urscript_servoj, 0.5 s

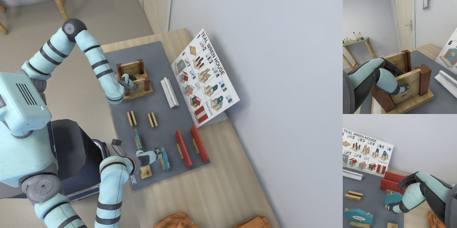R joints 90 89 -34 122 -122 98 -124, 500 -217 264, 13 43 -89, 96 -29 0, 48, tips 13 9 104, 18 70 105, 4 70 105. L joints 132 50 -109 114 -145 125 -35, 550 167 122, 58 4 -81, 3 -100 -3, 18, tips 13 -24 104, 18 -55 106, 3 -55 105. Torso joints 145. Base. Camera 463 -379 1044, 20 33 -92, 94 -34 9
servoj([1.5708, 1.5584, -0.6000, 2.1355, -2.1374, 1.7127, -2.1706]) # right
rq_move(102) # right
set_thumb([0.013, 0.009, 0.104]) # right
set_index([0.018, 0.070, 0.105]) # right
set_middle([0.004, 0.070, 0.105]) # right
servoj([2.3090, 0.8656, -1.8977, 1.9911, -2.5289, 2.1776, -0.6192]) # left
rq_move(197) # left
set_thumb([0.013, -0.024, 0.104]) # left
set_index([0.018, -0.055, 0.106]) # left
set_middle([0.003, -0.055, 0.105]) # left
set_torso([0.145])
set_base([0.000, 0.000, 0.0000])

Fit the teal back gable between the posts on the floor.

servoj([1.3576, 1.5832, -0.5505, 2.0362, -1.9975, 1.4467, -2.3210]) # right
rq_move(142) # right
set_thumb([0.013, 0.017, 0.104]) # right
set_index([0.018, 0.064, 0.105]) # right
set_middle([0.004, 0.065, 0.105]) # right
servoj([2.3933, 0.9417, -1.8855, 2.0924, -2.5041, 2.1776, -0.6733]) # left
rq_move(184) # left
set_thumb([0.013, -0.022, 0.104]) # left
set_index([0.018, -0.056, 0.106]) # left
set_middle([0.003, -0.056, 0.105]) # left
set_base([0.000, 0.000, 0.0005])
